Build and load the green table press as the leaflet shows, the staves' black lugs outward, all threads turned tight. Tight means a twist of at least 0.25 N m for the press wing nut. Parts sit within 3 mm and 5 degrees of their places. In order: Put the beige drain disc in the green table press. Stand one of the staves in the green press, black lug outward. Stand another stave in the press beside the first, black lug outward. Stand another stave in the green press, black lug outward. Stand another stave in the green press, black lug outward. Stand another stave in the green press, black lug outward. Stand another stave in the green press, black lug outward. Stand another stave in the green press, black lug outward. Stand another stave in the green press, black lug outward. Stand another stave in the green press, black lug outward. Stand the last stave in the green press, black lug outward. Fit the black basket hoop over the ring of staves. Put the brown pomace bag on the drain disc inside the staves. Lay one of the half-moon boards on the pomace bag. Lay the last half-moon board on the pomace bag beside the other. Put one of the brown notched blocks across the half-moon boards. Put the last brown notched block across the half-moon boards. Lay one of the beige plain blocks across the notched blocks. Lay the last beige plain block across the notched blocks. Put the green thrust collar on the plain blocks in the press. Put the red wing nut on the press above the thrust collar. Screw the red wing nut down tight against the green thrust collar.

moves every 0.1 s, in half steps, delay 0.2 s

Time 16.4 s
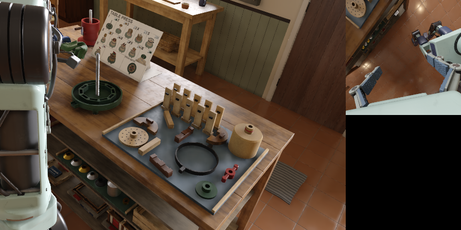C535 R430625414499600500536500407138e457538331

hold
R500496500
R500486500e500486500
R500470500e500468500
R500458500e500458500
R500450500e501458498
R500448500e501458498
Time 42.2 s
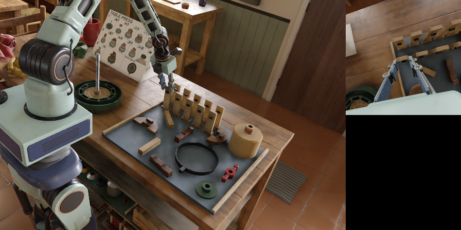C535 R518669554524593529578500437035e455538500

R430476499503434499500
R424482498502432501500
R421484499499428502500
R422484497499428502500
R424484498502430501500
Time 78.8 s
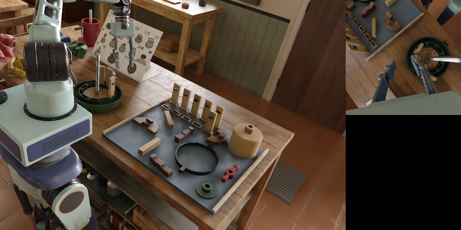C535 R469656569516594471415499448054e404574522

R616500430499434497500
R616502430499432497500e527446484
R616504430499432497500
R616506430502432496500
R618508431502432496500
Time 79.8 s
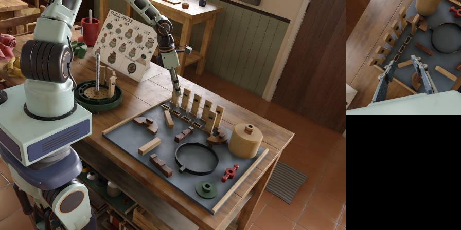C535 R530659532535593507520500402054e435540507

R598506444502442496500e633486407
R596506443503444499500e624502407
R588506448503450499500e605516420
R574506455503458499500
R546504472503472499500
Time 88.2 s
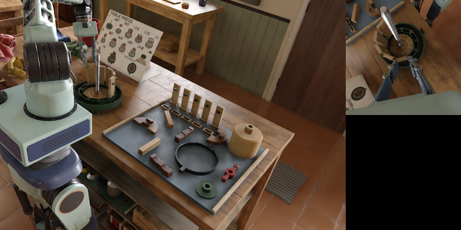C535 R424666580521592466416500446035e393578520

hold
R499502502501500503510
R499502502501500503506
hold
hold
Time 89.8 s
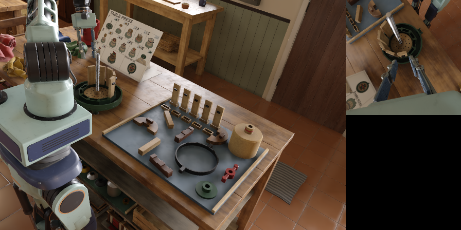C535 R421657584520592466416499446041e397578521

R587496483500456500500
R617494474500440500500
R631494472500430500500
R639496471503428499500
R640498472503428499500
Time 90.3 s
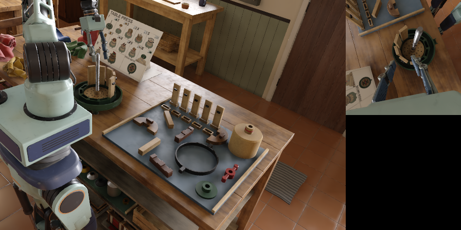C535 R439656581529592474436499423054e393570517

R638502473500428500500
R638504473500428500500
R635506474501428498500
R636508472503428499500
R630512476502432501500
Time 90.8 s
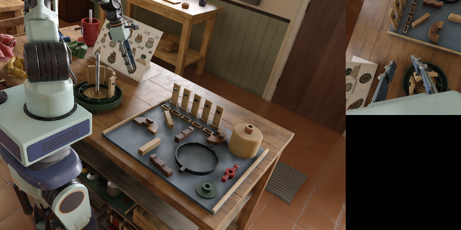C535 R476656574538593498497499400054e403551512

R629514478500434500500e651462472
R627514477500434500500e652478466
R614512477501440503500e644490460
R596508482502450501500e630498456
R571506489502464501500e599504462
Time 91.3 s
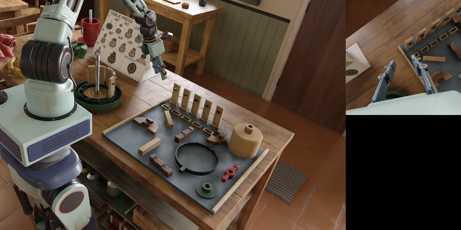C535 R511660567532593521557499418054e440539505

R538504493502480501500
hold
hold
hold
hold
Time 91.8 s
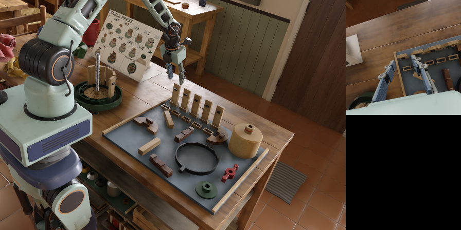C535 R527662564523593529578500437054e461539498

hold
hold
R501500498
hold
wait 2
R503528508
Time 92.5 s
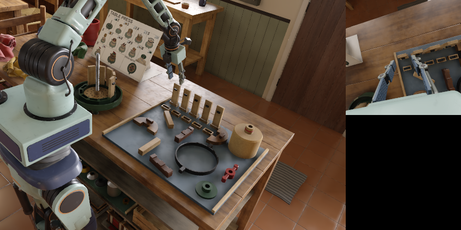C535 R527662563524593529577500437054e461539498

R505552513
R507554514
R508540512
R504520506
hold
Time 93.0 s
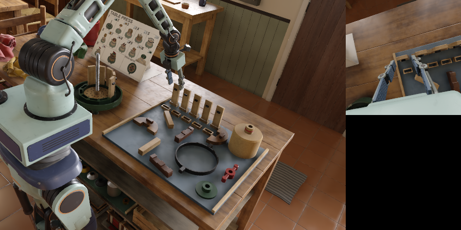C535 R528671566523593529577500436054e464545501

hold
R500498500500500500460
R500500500500500500460
R500500500500500500460
R500500500500500500460
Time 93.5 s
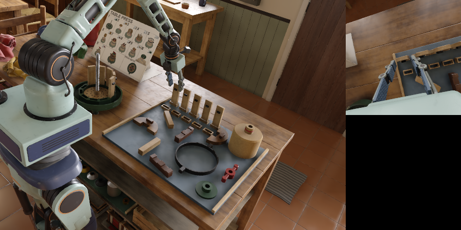C535 R529673566524593529577500437047e465547502

hold
hold
hold
hold
R498472499
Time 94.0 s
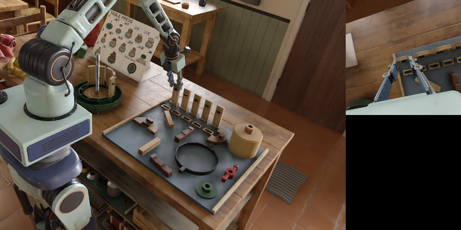C535 R529673566524593529577500437035e465547502

R492446494500502500500
R461440471500508500500
R426452446500516500500
R405458433498520499500
R399464427497522501500
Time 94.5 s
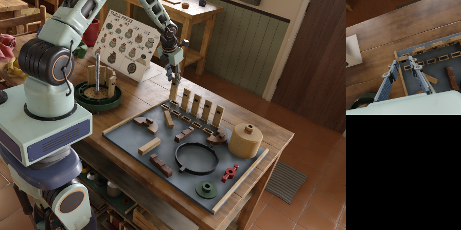C535 R521661560526592529573501432035e455535497

R395470428497524501500
R391472430497528501500
R388474438498530499500
R383478444498532499500e384476460
R382484455497534501500e393484460
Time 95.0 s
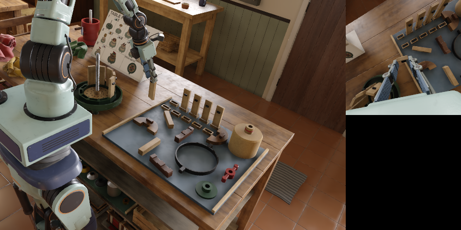C535 R495653544531592523558501419035e434523489

R387490464497536501500e402494464
R380494474498538499500e403502467
R378496484499542497500e399514471
R372500501499544497500
R374502521498544499500
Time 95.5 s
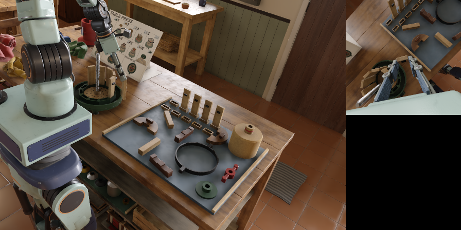C535 R463649533537592512529501404035e406519478

R382504547498544499500
R390506566500544500500
R402508585500540500500
R412508601502536501500
R426514609502532501500
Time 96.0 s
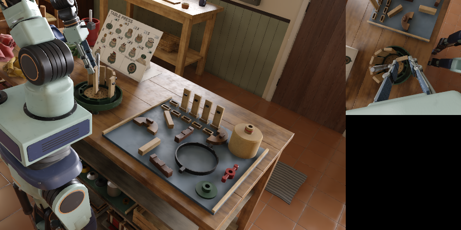C535 R429650546540592494485500401035e378535482

R440518607502528501500
R459534580502518501500
R478550543502508501500
R493540515
hold
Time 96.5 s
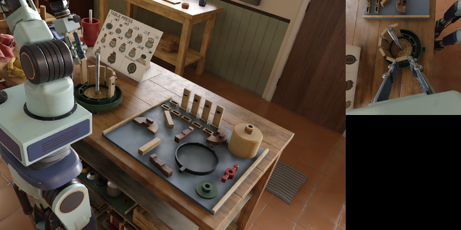C535 R415656567538591486465500406035e375553497

R499502502
hold
hold
hold
R501502503499502502500
R503504503
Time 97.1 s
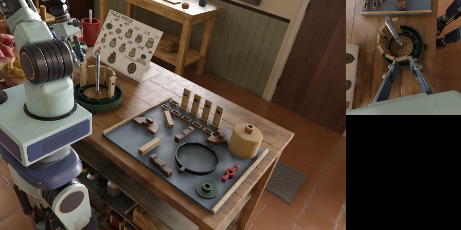C535 R414660568537592487465501406035e375557500

R503506503
R502506501
R500510500
R500514500
R500510500
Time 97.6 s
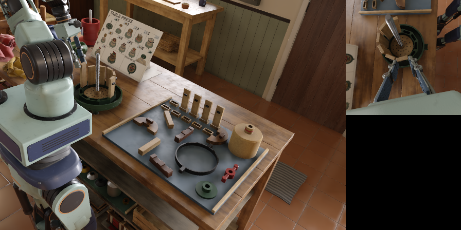C535 R415661569536592486464500407035e375558501

R500504500500500500500
hold
hold
R500508500
R500518500
R500522500
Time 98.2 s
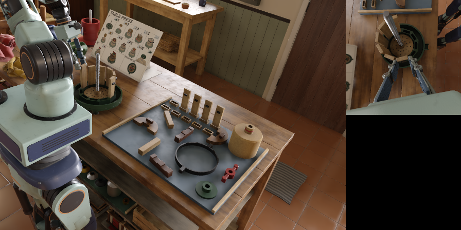C535 R415663569537592486464500407035e375559501

R500520500
R500512500
hold
hold
R500502500500500500510
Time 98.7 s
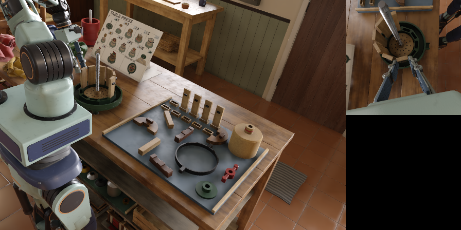C535 R415667569537592486464500407035e375561502

R500502500500500500506
R500502500
hold
hold
hold
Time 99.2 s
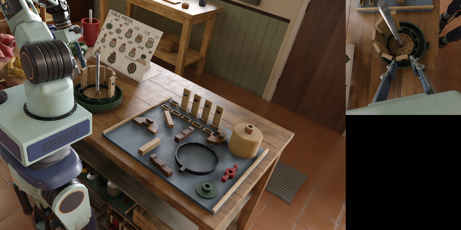C535 R415667569537592486464500407041e375561503

R495488502
R487468505
R481454507
R481454507
R486466507
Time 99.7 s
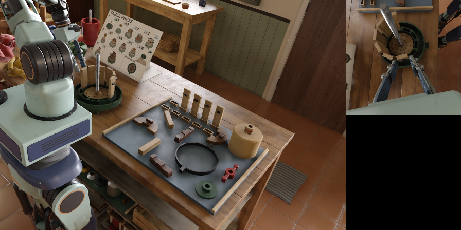C535 R414664569537592486464500407041e375560502

R494484504
hold
hold
hold
R531498510500492500513
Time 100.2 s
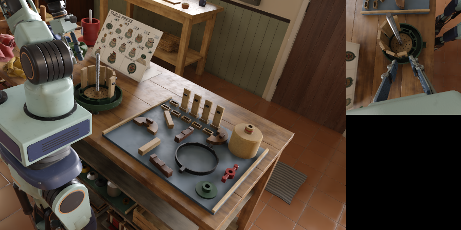C535 R411657571537592486464500407041e375557500

R563498522500484500500e520498514
R592496534499478502500e536494523
R609496541501472503500e548490529
R619494543502470501500e559486529
R624494541502468501500e564488529
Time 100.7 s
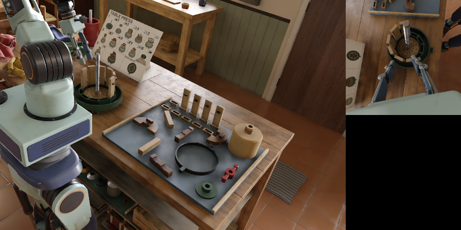C535 R426656576538592490476499403054e382556505

R623494534502468501500e565486525
R624496526500468500500
R626496514502466501500
R625496500502466501500
R624496484503468499500
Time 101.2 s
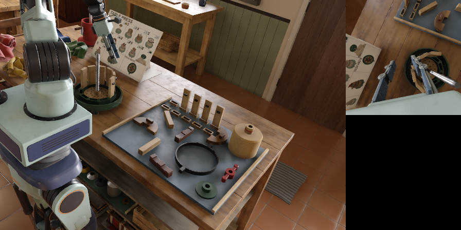C535 R456655585538592500503499400054e397553511

R623496472502468501500
R618498459502468501500
R616498448500470500500
R612498439500472500500
R612500437500472500500
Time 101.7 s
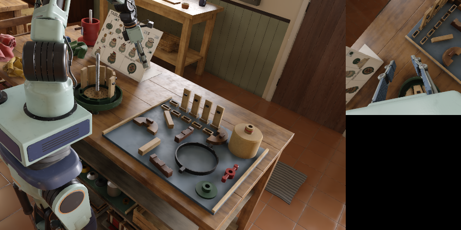C535 R490655580536592513533500406054e420544510

R609502435502470501500
R609504435499468502500
R609508435499466502500
R602518441500464500500
R577528456502466501500
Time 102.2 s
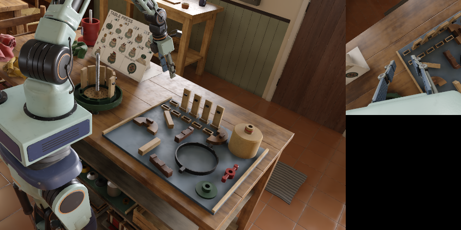C535 R520655563531593522557500418054e449535500

R547534473500470500500
R521522488500482500500
R506510496
hold
hold
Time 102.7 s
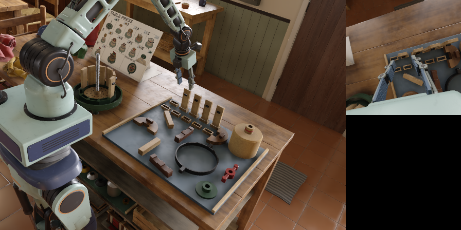C535 R538662553523593529577500437054e472538489

R505526509
R510550516500502500500
R512558517
R509542513
R506520507
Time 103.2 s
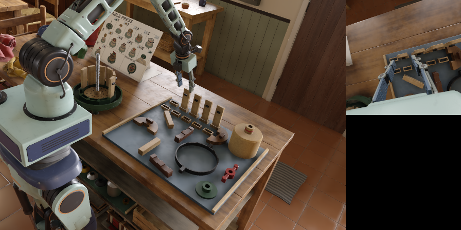C535 R539667555523593529577501436054e475542491

R504506502
hold
R498500499500500500460
R500500500500500500460
R500500500500500500460
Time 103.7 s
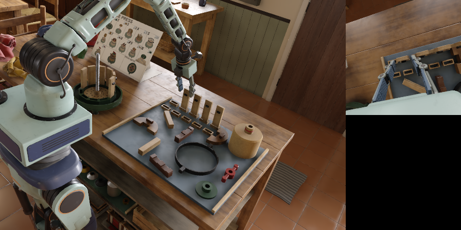C535 R541673557523593529577501436054e477547493

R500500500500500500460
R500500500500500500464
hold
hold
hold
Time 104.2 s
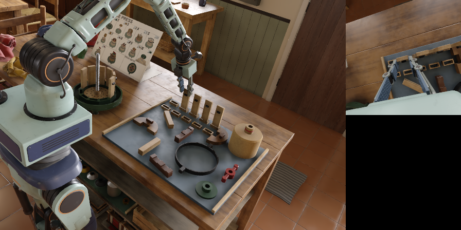C535 R541673557523593529577501436035e477547493

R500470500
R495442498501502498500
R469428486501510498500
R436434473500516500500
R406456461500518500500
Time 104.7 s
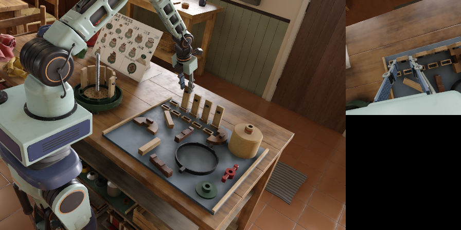C535 R540665556525592529576500435036e471539491

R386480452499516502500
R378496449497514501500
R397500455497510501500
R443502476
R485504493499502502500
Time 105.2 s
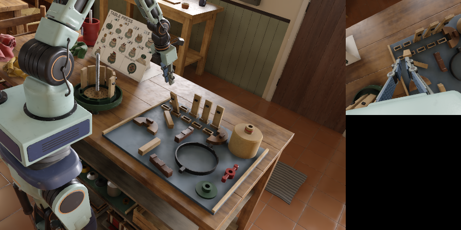C535 R515656546528592526567501426008e453526487

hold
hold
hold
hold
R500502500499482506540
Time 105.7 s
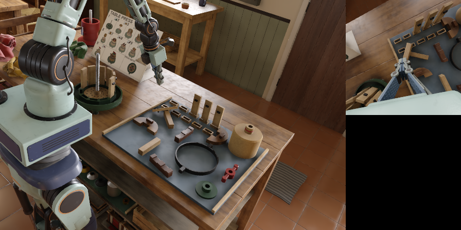C535 R508657543529592525565501424000e448524486

R497504501496464514540
R499506502493448519540
R496512505489436524540
R497518507487430525529
R497522507485430524500
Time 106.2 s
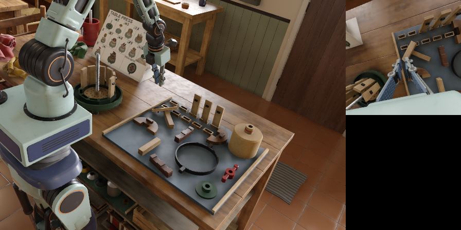C535 R508658543514595527581505441019e460525480

R497524507481432522500
R495526506478432519500
R494528508477434516500
R494530508474436513500
R497530507473436507500
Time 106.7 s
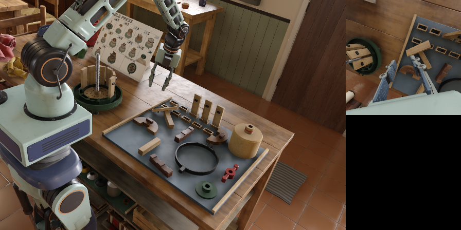C535 R506663545481598509598519499048e479539483

R497528507472436505500
R498526510471436502500
R498526508472438498500
R498526508472440494500
R498524508474440490500
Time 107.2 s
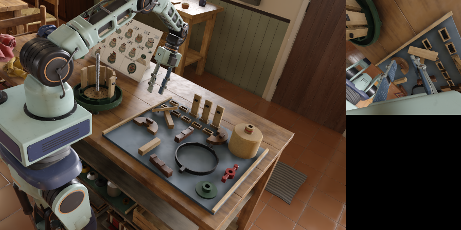C535 R505671547479593471581533549048e481562501

R498524510475440487500
R500522509477440483500
R498522510478440481500
R499522511481442478500
R499522511485442475500
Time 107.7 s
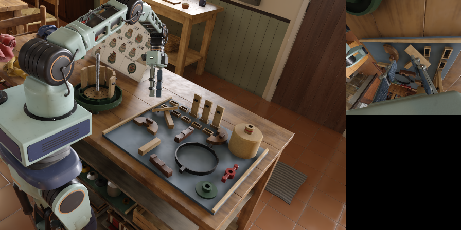C535 R505678549517582445544544578048e465577518

R499520511487442474500
R498520510492444474500
R498520510494444475500
R498514510498456479500
R498512505500468485500
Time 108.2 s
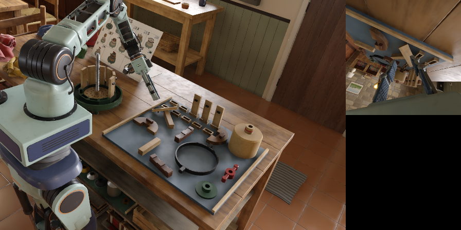C535 R505684552558567454513548587048e450575522

R499508502
R499502502501496498500
hold
hold
R515520487
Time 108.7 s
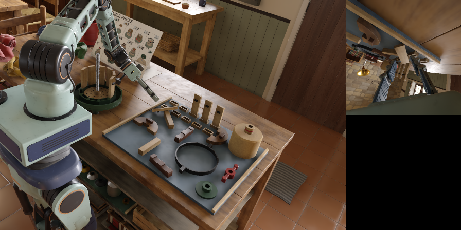C535 R505686553575559470497549587048e440573524

R529538476499502502500
R531538475
R525526483499500502500
R515514491
hold
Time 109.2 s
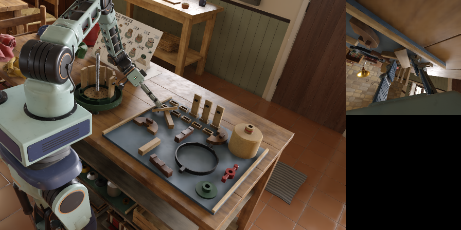C535 R509692549574560469497549587048e443577524

hold
R497498501500500500460
R500498500500500500460
R500500500500500500460
R500500500500500500460
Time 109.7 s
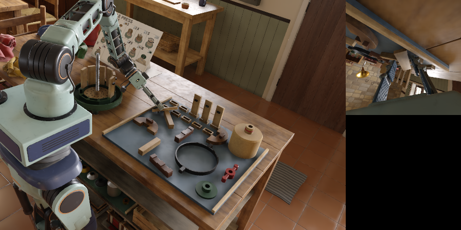C535 R511694548574560469497549587047e444578525

R500500500500500500490
R500500500500500500490
R500500500500500500490
hold
hold
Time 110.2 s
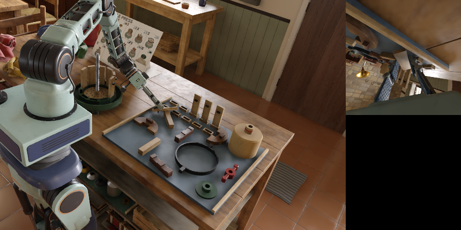C535 R511694548574560469497549587035e444578525

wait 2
R500474500
R498448499500502504500
R491438500497504521500
R486442502493508539500
R483452503495512555500
R479462503497516565500
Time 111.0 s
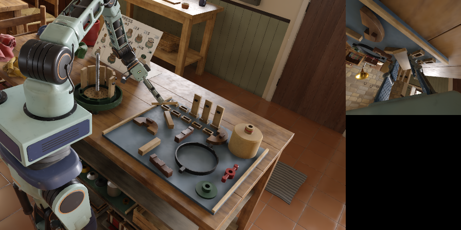C535 R510684549567567467493550586035e446568521

R476468504501518569500
R474474508505522571500
R474480508510524570500
R474488508515528568500
R474494508518532567500
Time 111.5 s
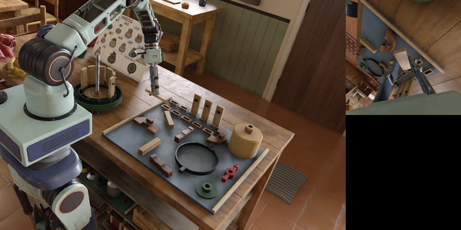C535 R502674551506592462479538590035e474562506

R474500508519534568500
R474506508522536567500
R474510508523540565500
R473514510524542564500
R475520511524542559500
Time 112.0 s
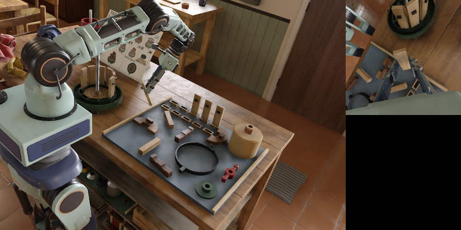C535 R496673553448584484491514599035e492574496

R483536508518532543500
R491548505513520526500
R497536503
hold
R500500500
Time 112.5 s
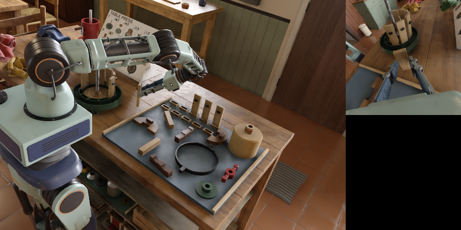C535 R492682555419557514517499599035e505596483

hold
R500502500
R503510499498500499500
R505516498496500498500
R503518499
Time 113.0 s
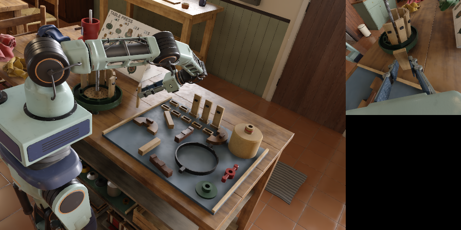C535 R492682555420558514517499599035e505596483

R500514500
R500508500
hold
hold
R500504500499500497517
